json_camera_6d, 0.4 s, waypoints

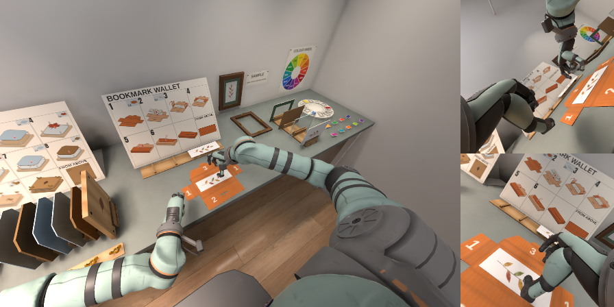R -67 67 672, -30 77 56, -57 -62 54, 35, tips 13 7 93, 13 72 95, 5 37 62. L -163 150 553, -13 -3 99, 3 100 4, 3, tips 16 -13 104, 16 -27 66, 5 -30 61. Base. Camera 579, 6 -69 -72
{"right": {"position": [-0.067, 0.067, 0.672], "rotation": [-0.767, 0.156, -0.622, -0.566, -0.621, 0.542], "gripper": 0.035, "thumb": [0.013, 0.007, 0.093], "index": [0.013, 0.072, 0.095], "middle": [0.005, 0.037, 0.062]}, "left": {"position": [-0.163, 0.150, 0.553], "rotation": [0.990, -0.037, 0.133, 0.032, 0.999, 0.037], "gripper": 0.003, "thumb": [0.016, -0.013, 0.104], "index": [0.016, -0.027, 0.066], "middle": [0.005, -0.030, 0.061]}, "base": [0.000, 0.000, 0.000]}

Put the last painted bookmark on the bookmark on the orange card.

{"right": {"position": [-0.093, -0.013, 0.706], "rotation": [-0.786, 0.156, -0.598, -0.541, -0.644, 0.542], "gripper": 0.036, "thumb": [0.013, 0.006, 0.093], "index": [0.013, 0.072, 0.095], "middle": [0.005, 0.037, 0.062]}, "left": {"position": [-0.163, 0.150, 0.554], "rotation": [0.990, -0.038, 0.132, 0.033, 0.999, 0.037], "gripper": 0.003, "thumb": [0.016, -0.012, 0.104], "index": [0.016, -0.027, 0.067], "middle": [0.005, -0.029, 0.061]}, "base": [0.000, 0.000, 0.000]}
